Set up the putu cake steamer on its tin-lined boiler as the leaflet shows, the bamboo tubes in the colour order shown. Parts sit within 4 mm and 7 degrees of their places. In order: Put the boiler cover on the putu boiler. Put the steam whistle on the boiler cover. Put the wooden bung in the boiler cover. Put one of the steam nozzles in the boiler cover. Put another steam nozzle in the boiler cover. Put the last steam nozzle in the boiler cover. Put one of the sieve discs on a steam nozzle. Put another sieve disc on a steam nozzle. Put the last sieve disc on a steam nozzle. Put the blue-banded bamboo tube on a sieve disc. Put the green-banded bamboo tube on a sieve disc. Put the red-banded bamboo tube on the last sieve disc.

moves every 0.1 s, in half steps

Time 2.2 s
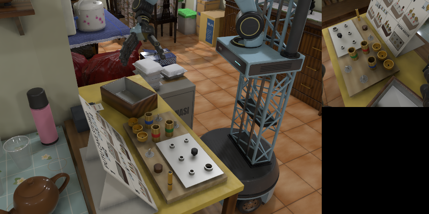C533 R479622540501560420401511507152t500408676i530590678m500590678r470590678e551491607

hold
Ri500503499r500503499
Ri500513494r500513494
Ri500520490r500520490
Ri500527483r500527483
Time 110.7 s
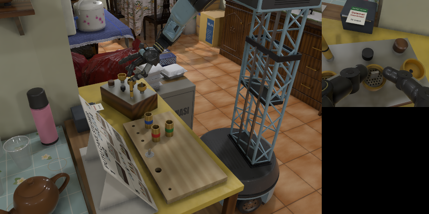C533 R463657564431564466449491586022t500476676i530613666m500522678r470615665e535543498

Ri500512491r500510492
Ri500509493r500507494
Rr500505496
hold
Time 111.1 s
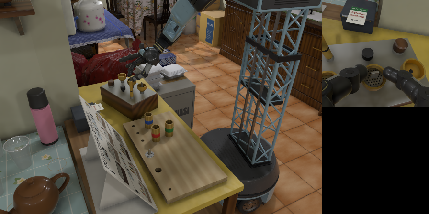C533 R463657564431564466449491586023t500476676i530624657m500522678r470624657e535543498

R500496500
R500480500e504488495
R501460494500498500500e506472491
R502440482502496499500e517452482
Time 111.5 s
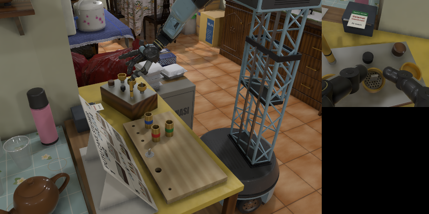C533 R464652563431564465449491585023t500476676i530624657m500522678r470625657e536540497

R503430464501494497500e525434473
R504438435502492496500e545428463
R506456409502490496500e561432454
R510480390502486496500e568450457
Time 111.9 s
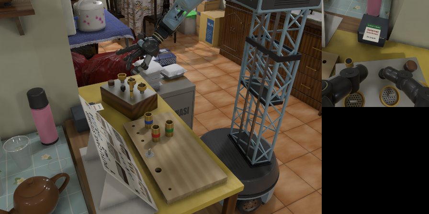C533 R465640548435566462443491582023t500476676i530625657m500522678r470625657e544527490

R512498386504486495500e568462461
R515514386504486495500e568476464
R517516385504484495500e562480470
R520518386504484495500e560480471
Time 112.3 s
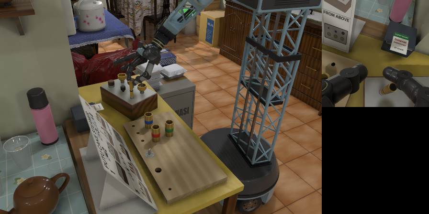C533 R468643524442569457434491575023t500476676i530625657m500522678r470625657e558521483

R521518387506482494500e558482475
R523518388506482494500e553480479
R527522390507482496500e553490481
R528514387505484497500e549480484
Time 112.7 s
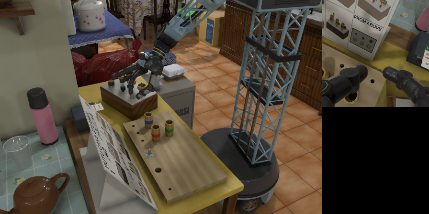C533 R473647501450573453425491565023t500476676i530624657m500522678r470625657e569517478

R532518389504484495500e546486486
R532516389504484495500e544486487
R534522393507484496500e543492488
R537526393505484497500e543498488
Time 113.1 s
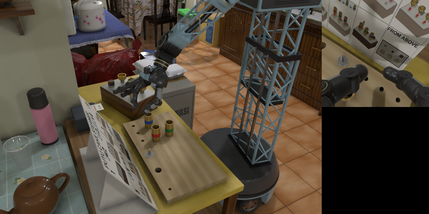C533 R480651478458576451418491556023t500476676i530624657m500522678r470625657e579515476

R537536398505486497500e537510490
R535554409505486497500e526530492
R531568421503488498500e522546493
R524576443503490498500
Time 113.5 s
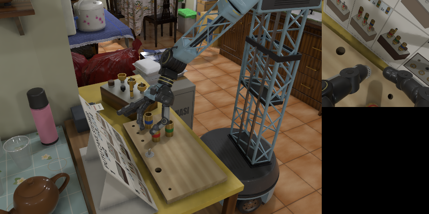C533 R487664459464579449413491548023t500476676i530624657m500522678r470625657e585520474

R514572464502494499500
R506562484502496499500e494556502
R502550496e503548501
R503526498
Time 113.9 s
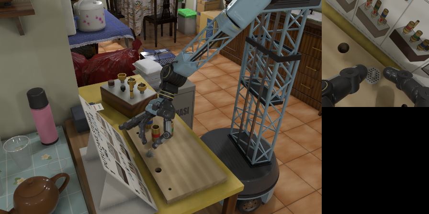C533 R488676456466580450411491545023t500476676i530624657m500522678r470625657e584531474

hold
hold
hold
R498508501497498502500
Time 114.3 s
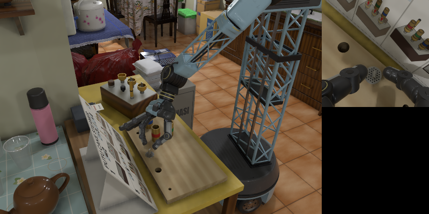C533 R488676456466579449411491545023t500476676i530624657m500522678r470625657e584532474

R497514502495494503500
R496518505492492503500
R497516502492492503500
R499520503494494502500
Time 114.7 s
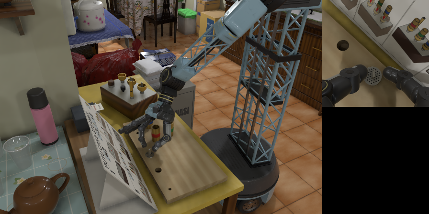C533 R488680456467576444409491541023t500476676i530624657m500522678r470625657e583538475

R500520500495496503500
R500518500e501524504
R499514503e501522504
R498506501e499510503
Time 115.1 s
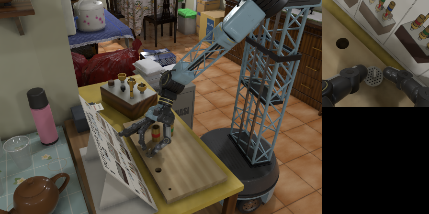C533 R488683456467575442409491540023t500476676i530624657m500522678r470625657e583542475

Re498506501
hold
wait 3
Rt500504500m500497500
Rt500505500m500495500
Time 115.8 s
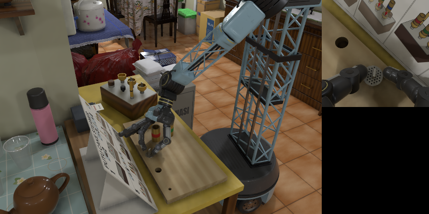C533 R488683456467575442409491540022t500477676i530624657m500521678r470625657e582543476

Rt500505500
Rt500505500m500495500
Rt500505500m500495500
Rt500505500m500495500
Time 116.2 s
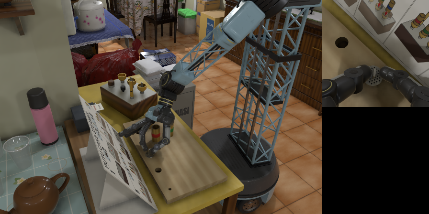C533 R488683456467575442409491540009t500483676i530624657m500515678r470625657e582543476

Rt500505500m500495500
Rt500505500m500495500
Rt500505500m500495500
Rt500502499m500497498
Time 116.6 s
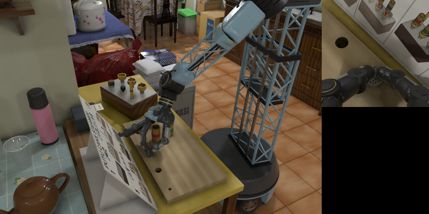C533 R488683456467575442409491540001t500487676i530624657m500511679r470625657e582543476

Rt500504498i500498502m500492496r500497503
Rt500507496i500493506m500487494r500493506
R501492502t500508496i500491508m500487494r500493506
R501476502i500491507m500487494r500492506
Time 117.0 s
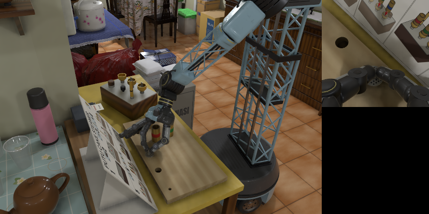C533 R488683456467575442409491540000t500488675i530619662m500510678r470619662e582542476

R501458502499502498500t500508497i500491507r500492506e506464494
R499440503499508498500i500494504r500492506e513448491
R499422506500516500500r500492505e524430489
R498406511500524500500i500499501r500492505e528408488
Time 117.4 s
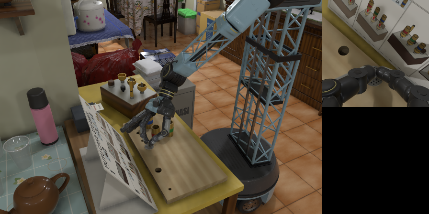C533 R487671457464575444411491545000t500488675i530609670m500510678r470609669e585532474

R494398523500528500500i500496502r500494504e529396493
R490396536502534499500r500493504e528394498
R484402552502536499500r500496502e526400502
R481416566500540500500i500495503
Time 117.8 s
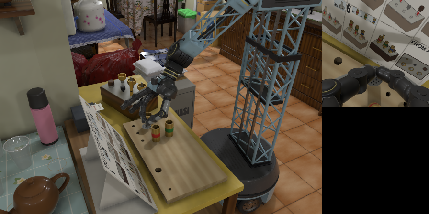C533 R485650464453575454424492564000t500488675i530604672m500510678r470601674e591511473

R475434577500540500500i500494503r500498501
R472456584500540500500
R471474589503540501500e477456513
R473486588503542501500i500497501r500498501
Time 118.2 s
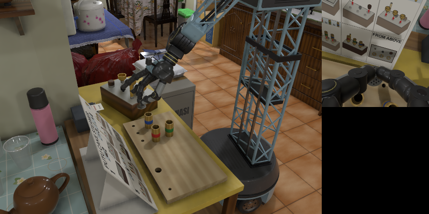C533 R480640481441575469445492583000t500488675i530598675m500510678r470599675e589498475

R473490588500542500500
R470492585500540500500i500497501e469482511
R470492585500540500500e467480512
R472492584502542499500e472486512
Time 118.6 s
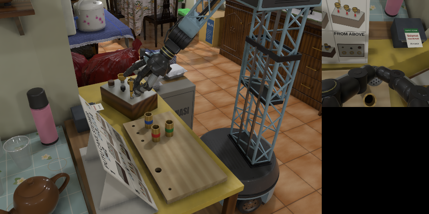C533 R474638499435575487471492595000t500488675i530595676m500510678r470598675e582494478

R474492583502542499500
R473490581503540501500e469490511
R471492582501540502500e465492512
R470492585500540500500e465498512
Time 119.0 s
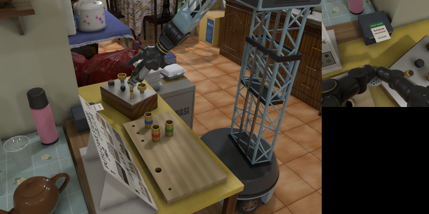C533 R468636517434575506500492600000t500488675i530595676m500510678r470598675e575491481

R470492585502540499500
R470490585502540499500
R470490588500540500500
R468490592500540500500
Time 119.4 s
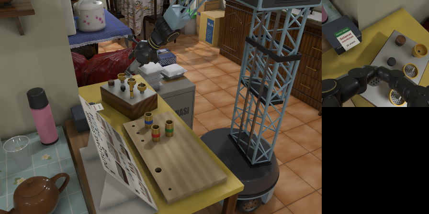C533 R462634535438575524528492596000t500488675i530595676m500510678r470598675e567491483

R465492596502542499500
R465492598502540499500
R464498604503540501500
R462510605501538502500
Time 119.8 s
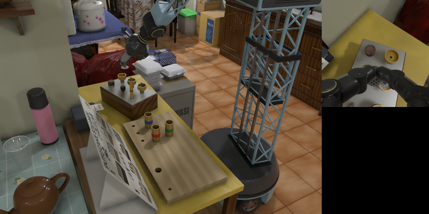C533 R455633557448575542554491583000t500488675i530595676m500510678r470598675e557494487

R467532597500534500500
R471552579500528500500
R480566557500524500500e459584511
R490566531500518500500e483592497
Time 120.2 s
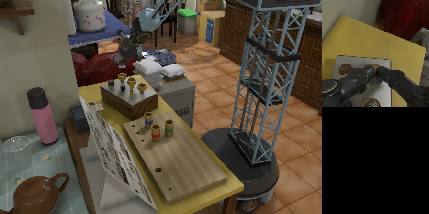C533 R449643574459575552571491570000t500488675i530595676m500510678r470598675e545508491

R496556515500510500500e497576495
R498542504e498550497
R501528504e497526502
R499508498500500500500e498506501
